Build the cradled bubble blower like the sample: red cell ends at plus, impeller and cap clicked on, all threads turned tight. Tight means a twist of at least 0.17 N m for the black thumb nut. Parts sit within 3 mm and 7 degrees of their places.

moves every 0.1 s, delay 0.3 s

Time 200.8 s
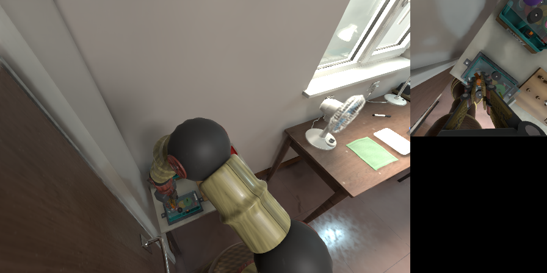C547 R460717337500600499545501589013e501559298

hold
R503488501
R507477504501500500540
R518471510501500500540
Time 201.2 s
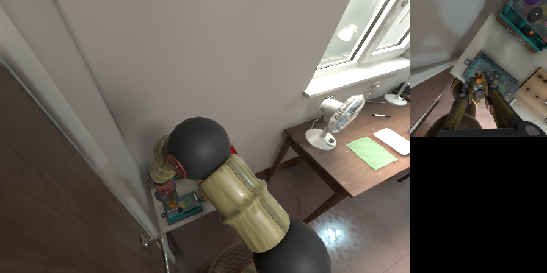C547 R460716337500600499545500589020e500559298

R531475516500500500540
R539485524500500500540
R543496527500500500540
R545503527500500499538
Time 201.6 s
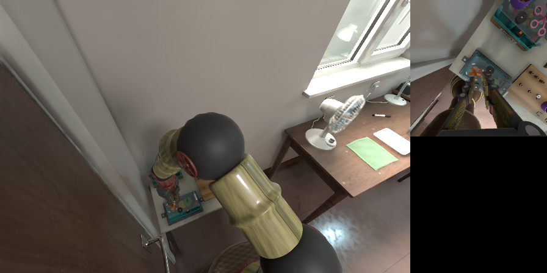C547 R466707341500600500545500590020e508553296

R545506527
R545507526
R545507526
R545507527500500500500
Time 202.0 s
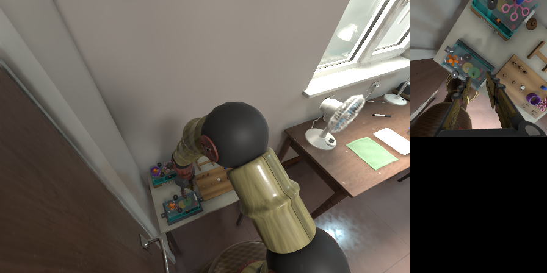C547 R484707353500600500545500590048e517552302

R545507527
R546507527
R546507527
R545507527
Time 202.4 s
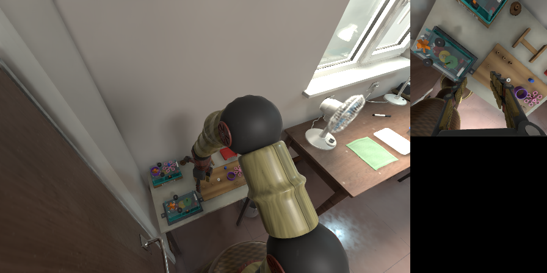C547 R500710363499600499545501589061e523554308

R545508526
R545509527
R544511526
R540516524
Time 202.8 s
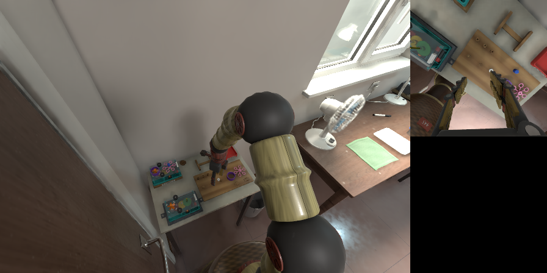C547 R518714374499600499545501589061e531558315

R535520521
R523521513
R511517506
R503509501
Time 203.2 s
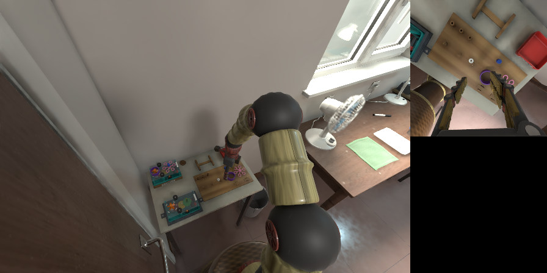C547 R537721386499600499545501589061e542566326

R500502500
hold
hold
hold
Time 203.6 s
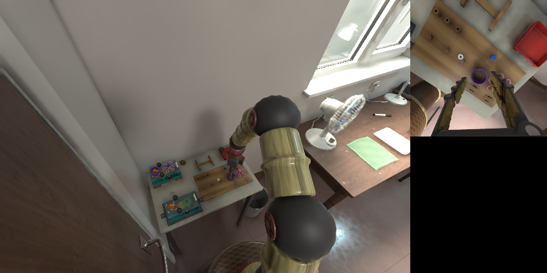C548 R540726387500600499545501590061e543570329

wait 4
R500504500
R501510500
R501511500
R501507500
